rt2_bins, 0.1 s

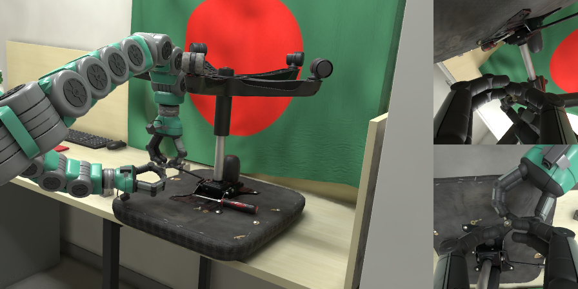R 745 -322 191, 0 0 -100, 18 98 0, 17, tips 0 -18 129, 12 16 130, -12 16 130. L 741 -326 152, 58 -82 1, 74 52 42, 0, tips 0 8 129, 12 -3 129, -12 -5 130. Camera -406 -931 591, 90 36 -25, 39 -92 7

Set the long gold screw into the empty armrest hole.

0 128 128 128 128 128 128 221 128 128 128 128 128 128 128 128 128 128 129 128 137 117 128 255 128 128 128 128 128 128 128 128 128
